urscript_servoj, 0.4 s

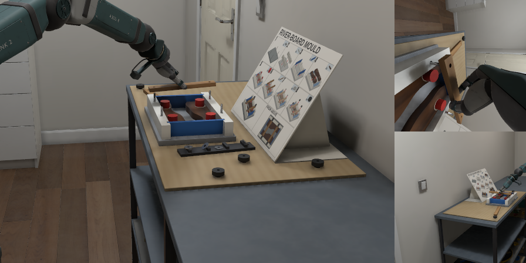R joints 37 63 52 12 -59, 708 -517 985, 6 -69 -72, 99 11 -2, 12, tips 15 27 125, 15 64 126, 7 44 66. Torso joints 655. Base. Camera -881 -336 1405, 93 -14 -34, -14 -99 2
servoj([0.6480, 1.0960, 0.8990, 0.2022, -1.0348])
rq_move(223)
set_thumb([0.015, 0.027, 0.125])
set_index([0.015, 0.064, 0.126])
set_middle([0.007, 0.044, 0.066])
set_torso([0.655])
set_base([0.000, 0.000, 0.0000])

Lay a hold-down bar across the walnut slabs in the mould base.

servoj([0.6507, 1.1094, 0.8725, 0.2262, -0.9975])
rq_move(255)
set_thumb([0.016, 0.033, 0.123])
set_index([0.016, 0.058, 0.124])
